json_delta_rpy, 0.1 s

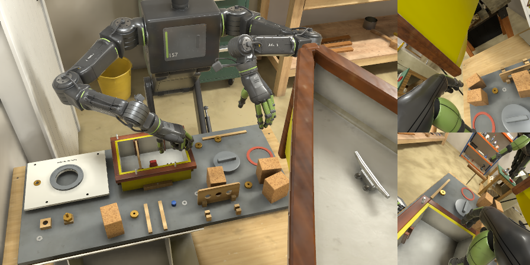R 475 -119 136, -1 4 -100, 0 100 4, 70, tips 15 4 124, 24 89 125, 6 89 126, -10 40 66, -21 39 59. L 495 137 252, 1 0 -100, -95 -32 -1, 96, tips 15 12 123, 21 -106 124, 4 -106 125, -13 -107 122, -28 -104 102. Base. Camera 1369 -256 1095, -69 17 -70, 23 97 1

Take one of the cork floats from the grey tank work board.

{"right": {"position": {"x": 15.6, "y": 19.0, "z": 0.3}, "rotation": {"roll": -0.4, "pitch": -0.1, "yaw": -0.6}}}
